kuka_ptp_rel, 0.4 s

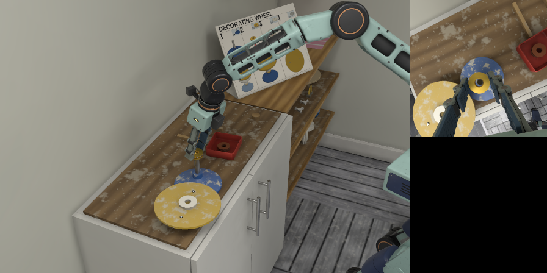R joints -29 49 24 71 -36 52 53, 567 424 152, 30 5 -95, 16 -99 0, 42. Torso joints 361. Camera -348 1213 1018, 61 -55 -56, -69 -72 -4

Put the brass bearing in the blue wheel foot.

PTP_REL {A1 -0.50, A2 1.64, A3 -1.06, A4 0.76, A5 -0.70, A6 -2.38, A7 1.02}
GRIP(32.9)
